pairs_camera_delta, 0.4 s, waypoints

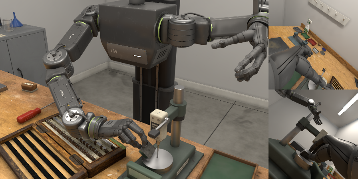R 21 148 703, 74 67 -4, 54 -63 -56, 4, tips 12 31 105, 20 47 105, 5 48 105, -8 36 47, -18 35 43. L 203 -70 572, -89 44 6, -27 -64 72, 81, tips 13 10 103, 18 -89 104, 3 -89 105, -11 -90 102, -24 -88 86. Camera 525, 0 -90 -43

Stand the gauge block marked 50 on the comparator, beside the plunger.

R: position x=+1 y=+2 z=+0 rotation rx=+0.0 ry=+0.0 rz=+0.1 grip=-4 thumb thumb_x=+3 thumb_y=+17 thumb_z=-6 index index_x=-2 index_y=-8 index_z=-3 middle middle_x=+0 middle_y=-7 middle_z=-3 ring ring_x=+0 ring_y=+0 ring_z=+0 little little_x=+1 little_y=-1 little_z=+1 | L: position x=+0 y=-1 z=+0 rotation rx=-0.1 ry=+0.0 rz=+0.0
